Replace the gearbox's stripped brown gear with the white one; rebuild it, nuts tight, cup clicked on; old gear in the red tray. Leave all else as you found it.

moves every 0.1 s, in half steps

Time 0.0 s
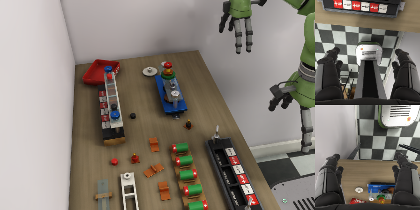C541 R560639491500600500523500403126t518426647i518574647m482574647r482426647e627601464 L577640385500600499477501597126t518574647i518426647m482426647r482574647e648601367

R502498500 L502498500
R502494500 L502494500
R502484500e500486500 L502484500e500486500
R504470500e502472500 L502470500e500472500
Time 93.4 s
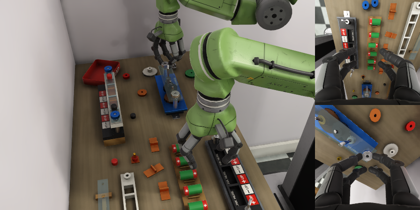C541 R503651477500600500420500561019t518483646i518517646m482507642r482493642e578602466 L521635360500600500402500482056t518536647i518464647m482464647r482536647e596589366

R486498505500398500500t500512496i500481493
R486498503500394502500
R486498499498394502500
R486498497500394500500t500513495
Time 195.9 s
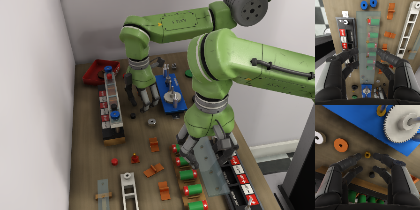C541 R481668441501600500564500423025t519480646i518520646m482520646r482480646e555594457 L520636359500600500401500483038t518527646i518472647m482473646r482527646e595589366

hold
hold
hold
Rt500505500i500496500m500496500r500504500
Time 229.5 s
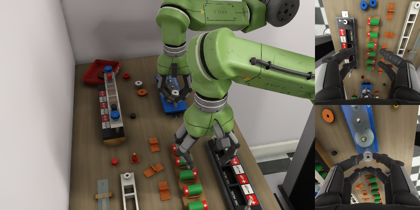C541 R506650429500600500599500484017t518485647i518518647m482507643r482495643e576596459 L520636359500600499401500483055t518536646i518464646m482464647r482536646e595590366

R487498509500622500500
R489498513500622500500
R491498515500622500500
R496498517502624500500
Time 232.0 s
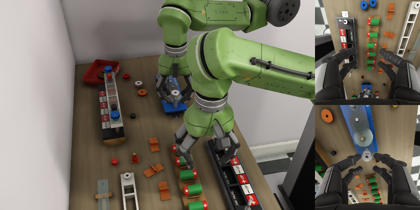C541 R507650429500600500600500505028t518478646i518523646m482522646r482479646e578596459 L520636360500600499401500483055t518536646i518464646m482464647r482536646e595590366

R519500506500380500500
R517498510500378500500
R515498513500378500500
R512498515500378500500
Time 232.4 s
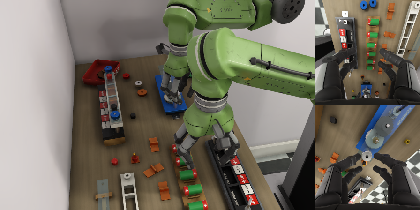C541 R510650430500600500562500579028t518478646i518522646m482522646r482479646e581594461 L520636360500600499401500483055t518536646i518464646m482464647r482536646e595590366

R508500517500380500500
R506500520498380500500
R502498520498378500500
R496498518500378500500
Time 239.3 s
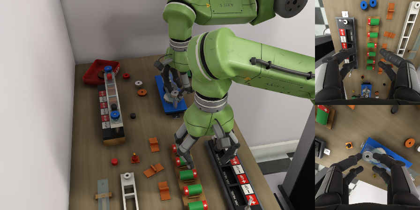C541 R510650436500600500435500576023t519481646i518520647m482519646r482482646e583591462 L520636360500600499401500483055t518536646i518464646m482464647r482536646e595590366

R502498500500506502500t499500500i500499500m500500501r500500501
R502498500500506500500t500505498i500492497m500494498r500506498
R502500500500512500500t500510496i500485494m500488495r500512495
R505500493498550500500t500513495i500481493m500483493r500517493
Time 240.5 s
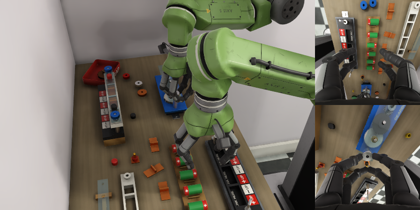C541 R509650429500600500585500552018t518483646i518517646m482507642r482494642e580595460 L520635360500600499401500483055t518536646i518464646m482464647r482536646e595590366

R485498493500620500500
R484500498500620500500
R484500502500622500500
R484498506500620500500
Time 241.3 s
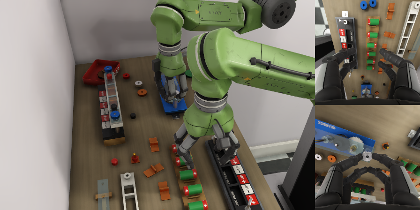C541 R503650431500600500541500409018t518483646i518517646m482506642r482494642e574597458 L520636360500600499401500483055t518536646i518464646m482464647r482536646e595590366

R498500518500620500500i499483493
R502498520500622500500i499483493
R506500518500614500500i498483493
R505500512500574500500i498483493
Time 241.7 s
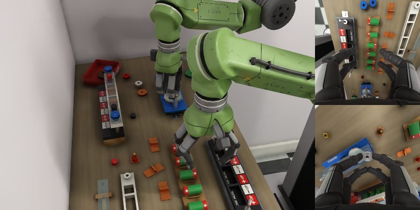C541 R503651435500600500462500407018t519483646i518517646m482506642r482494642e575598459 L520636360500600499401500483055t518536646i518464646m482464647r482536646e595590366

Ri498483493
Ri498483493
Ri498483493
Rt500510496i499487495m500495498r500505498
R502498500500498500500t500503499i500495499m500498500r500502500
R502498498500488500500t500499500i500501500m500501500r500499500
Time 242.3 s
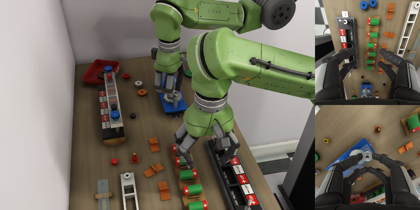C541 R503651435500600500458500409018t519483646i518518646m482507643r482494643e575598459 L520636360500600499401500483055t518536646i518464646m482464647r482536646e595590366

R499500492500450502500t500499500i500501500m500501500r500499500
R499500486500408502500t500498500i500502500m500502500r500498500
R502498482500384500500t500498500i500502500m500502500r500498500
R504498482500378500500t500497500i500503500m500503500r500497500
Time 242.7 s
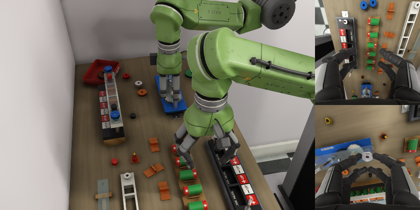C541 R502651433500600500511500401024t519480646i518520646m482509643r482492643e574598459 L520635360500600499401500483055t518536646i518464646m482464647r482536646e595590366

R508498483500378500500i500501500
R513500485500378502500t500499500m500507502r500492502
R517500486500380502500m500509503r500490503
R517498490500378500500i500501500m500509503r500490503
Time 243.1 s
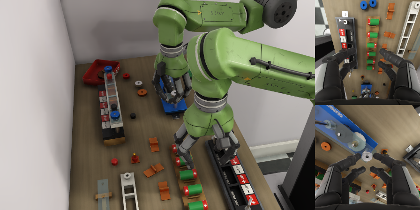C541 R504651429500600500582500443027t519478646i518521647m482515644r482485644e575597459 L520636360500600499401500483055t518536646i518464646m482464647r482536646e595590366

R520498494500378500500m500506502r500493502
R520498498500378500500m500504501
R520500504500380500500
R519500506500380500500
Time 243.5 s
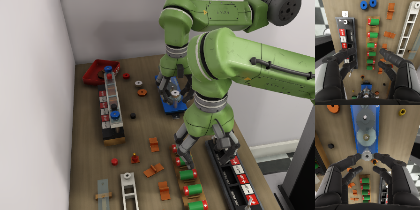C541 R508651429500600500597500525028t519478646i518522647m482521646r482479646e578595459 L520636360500600499401500483055t518536646i518464646m482464647r482536646e595590366

R517500510500380500500r500499500
R515498513500378500500m500501500
R514498517500378500500
R510498519500378500500
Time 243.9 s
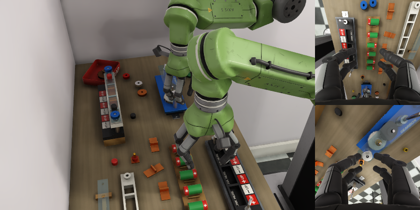C541 R511650431500600500544500590028t519478646i518522647m482522646r482478646e582594461 L520636360500600499401500483055t518536646i518464646m482464647r482536646e595590366

R506500520500378500500
R502500518500378500500
R498500518500378500500
R494498517500388500500
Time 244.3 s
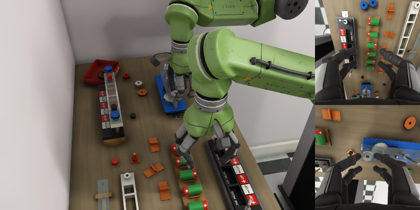C541 R511651435500600500461500592028t519478646i518522647m482522646r482478646e583592462 L520635360500600499401500483055t518536646i518464646m482464647r482536646e595590366

R495498511500428500500
R500498504500470500500
hold
hold
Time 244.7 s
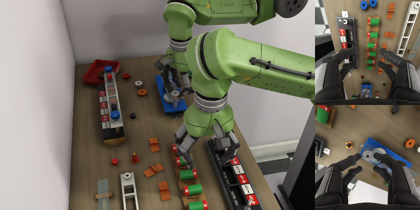C541 R510650436500600500433500575028t519478646i518522647m482522646r482478646e583591462 L520636360500600499401500483055t518536646i518464646m482464647r482536646e595590366

R500500500500502500500t500502500i500497500m500498500r500502500
R500500500500504500500t500504500i500495500m500496500r500505500
R500498500500506500500t500504500m500496500
R502498500500506502500t500504500i500495500m500496500r500505500
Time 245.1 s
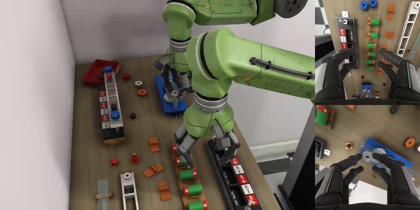C541 R510650436500600500436500576023t519481647i518519647m482519646r482482646e583591462 L520636360500600499401500483055t518536646i518464646m482464647r482536646e595590366

R502498500500506502500t500502499i500496499m500498499r500502499
R504500498500514500500t500507497i500490496m500492497r500508497
R505500493500552500500t500511495i500483493m500486494r500514494
R509500487500592500500t500513495i500482492m500485494r500514494
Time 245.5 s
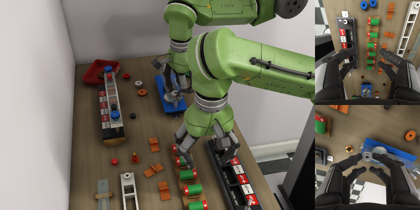C541 R511651435500600500456499590019t519482646i518517646m482509643r482492643e583591462 L520636360500600499401500483055t518536646i518464646m482464647r482536646e595590366

R508498483500614500500i500481493r500511496
R504498482498620500500t500512496m500494498r500506498
R500498482498620500500
R496498482500620500500
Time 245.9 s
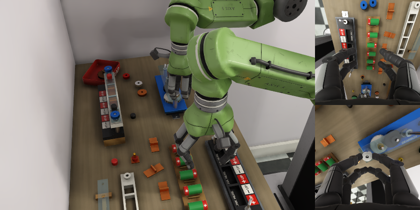C541 R511651432500600500537500593018t518483646i518517646m482507642r482494642e582594461 L520635360500600499401500483055t518536646i518464646m482464647r482536646e595590366

R492498483500620500500
R488500485500622500500
R487500489500622500500
R485498493500620500500
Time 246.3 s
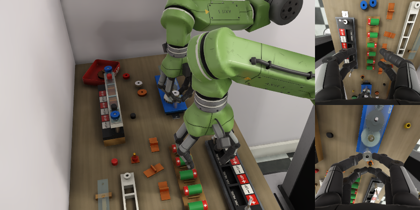C541 R508651429500600500595500533018t518483646i518517646m482507642r482494642e579595460 L520635360500600499401500483055t518536646i518464646m482464647r482536646e595590366

R484498498500620500500
R484500502500620500500
R484500506500620500500
R485498508500620500500
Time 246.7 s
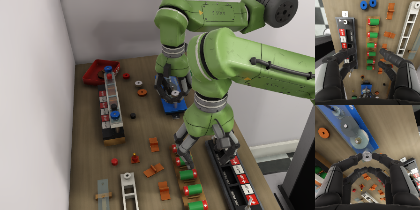C541 R505651429500600500587500451018t518483646i518517646m482507642r482494642e576596459 L520636360500600499401500483055t518536646i518464646m482464647r482536646e595590366

R487498511500622500500
R489500515500620500500
R494500517500620500500
R498500518500620500500
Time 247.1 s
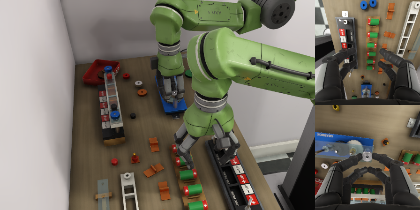C541 R502651432500600500520500402018t518483646i518517646m482507642r482494642e574597459 L520635360500600499401500483055t518536646i518464646m482464647r482536646e595590366

R502498520500620500500
R504500518500612500500
R505500512500574500500
R503498506500530500500
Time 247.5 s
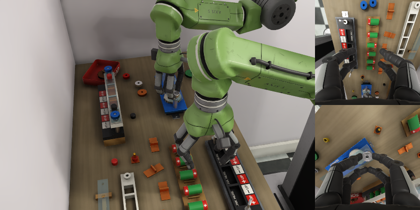C541 R503651435500600500458500409018t518483646i518517646m482507642r482494642e575598459 L520635360500600499401500483055t518536646i518464646m482464647r482536646e595590366

hold
hold
R502500500t500506498i500491497m500497499r500503499
R502500498500488500500t500501500i500500501m500499500r500501500
R499498492500448500500t500499500i500501500m500501500r500499500
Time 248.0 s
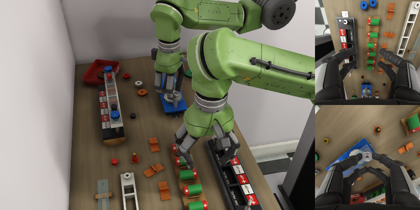C541 R503651435500600500460500408019t518482646i518517647m482507642r482494643e575598459 L520635360500600499401500483055t518536646i518464646m482464647r482536646e595590366

R499500486500406502500t500499500i500501500m500502500r500498500
R502500482500384502500t500498500i500501499m500502500r500498500
R506500481500380500500t500498499i500502499m500503500r500497500
R508498483500378500500t500497499i500503499m500503500r500497500
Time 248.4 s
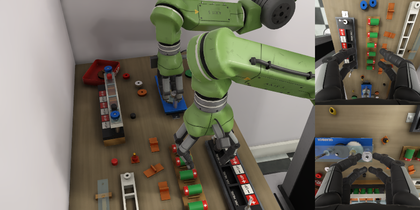C541 R502651432500600500531500405024t518480646i518519646m482509643r482492643e574597459 L520636360500600499401500483055t518536646i518464646m482464647r482536646e595590366

R513498485500378500500t500498500m500507501r500492501
R517498486500378500500m500508503r500490503
R517498490500380500500m500509503r500491503
R520500494500380500500i500500501r500493503
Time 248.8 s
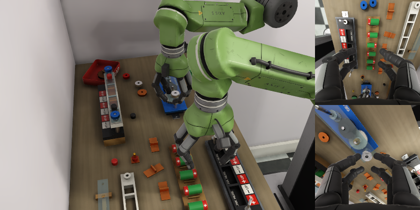C541 R505651429500600500592500462028t518478646i518522646m482517645r482482645e576596459 L520635360500600499401500483055t518536646i518464646m482464647r482536646e595590366

R520500498498378500500m500504501
R520500504498378500500m500503501r500497501
R519498508500378502500
R517498510500380502500
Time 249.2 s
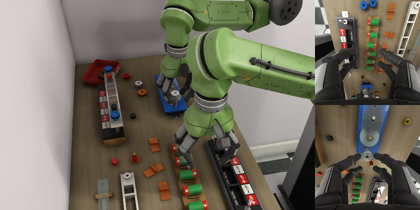C541 R509651429500600500589500545028t518478646i518522647m482522646r482478647e579595460 L520636360500600499401500483055t518536646i518464646m482464647r482536646e595590366

R515498513500380500500
R514500515500378500500
R510500517500378500500
R506500520500378500500
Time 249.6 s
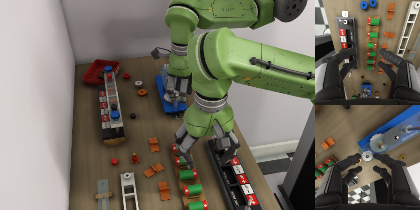C541 R511651432500600500524500597028t518478646i518522647m482522646r482478647e582594461 L520636360500600499401500483055t518536646i518464646m482464647r482536646e595590366

R502498520500380500500
R498498518500380500500
R494498517500386500500
R495500511500426500500
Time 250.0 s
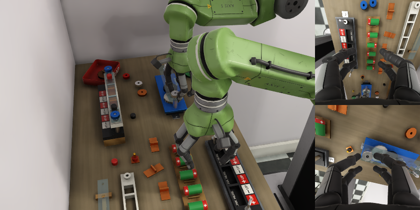C541 R511651436500600500444500583028t518478646i518522647m482522646r482478647e583591462 L520635360500600499401500483055t518536646i518464646m482464647r482536646e595590366

R498500504500470500500
hold
R502498500
Rt500502500i500496500m500498500r500503500
Rt500505500i500494500m500496500r500505500
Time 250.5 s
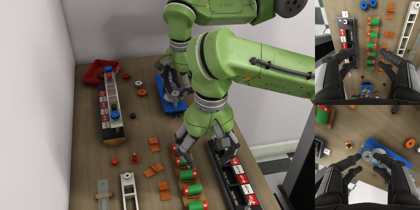C541 R510651436500600500434500575026t518479646i518521647m482521646r482479647e583591462 L520635360500600499401500483055t518536646i518464646m482464647r482536646e595590366

Rm500495500r500505500
Rt500505500i500499499m500495500r500505500
Rt500499500m500495500r500505500
Rt500499500m500495500r500505500
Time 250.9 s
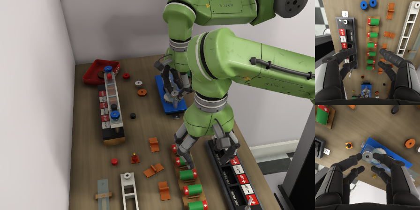C541 R510651436500600500434500575023t518481647i518520647m482515646r482485647e583591462 L520636360500600499401500483055t518536646i518464646m482464647r482536646e595590366

Rm500495500r500505500
Ri500499500m500495500r500505500
Rm500495500r500505500
Rm500495500r500505500
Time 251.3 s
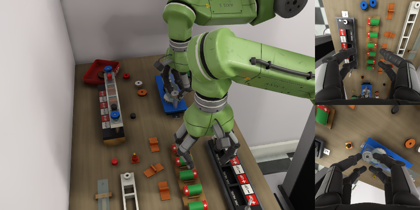C541 R510651436500600500434500575024t518480647i518520647m482510647r482491647e583591462 L520635360500600499401500483055t518536646i518464646m482464647r482536646e595590366

Rm500495500r500506500
Rm500495500
Rt500510497i500487496m500489495r500512494
Rt500519492i500474488m500477486r500523485
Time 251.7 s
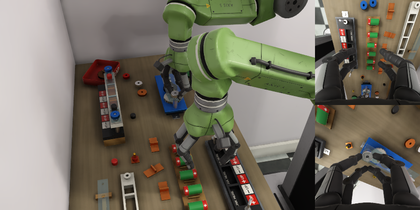C541 R510651436500600500434500575020t518482646i518519647m482506647r482495647e583591462 L520636360500600499401500483055t518536646i518464646m482464647r482536646e595590366

R502498500500506502500t500525488i500465481m500468478r500532477
R505498493500546502500
R507498487500586500500t500524488i500465482r500531479
R505498487500584500500t500521490i500469485m500472482r500528482
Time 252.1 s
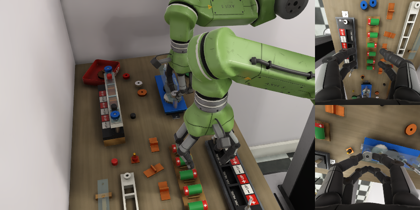C541 R511651435500600500467500594017t518484646i518517646m482505645r482496645e583592462 L520635360500600499401500483055t518536646i518464646m482464647r482536646e595590366

R503498492500560500500t500522490i500469484m500470481r500530481
R503498494500544500500t500524489i500467483m500469479r500531479
R503498494500540500500
R501498494500538500500
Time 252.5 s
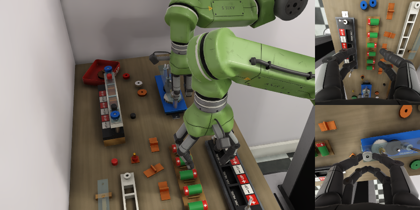C541 R511651433500600500498500600017t518484646i518517646m482505645r482496645e583593462 L520636360500600499401500483055t518536646i518464646m482464647r482536646e595590366

R501498494500544500500
R499498490500570502500
R497498486500600502500
R494498484500616500500
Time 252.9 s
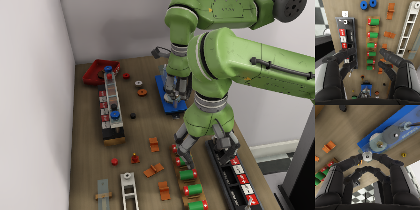C541 R511651431500600500551500586017t518484646i518517646m482505645r482496645e582594461 L520635360500600499401500483055t518536646i518464646m482464647r482536646e595590366

R491498487500620500500
R487498489500620500500
R485498493500622500500
R486498497500622500500
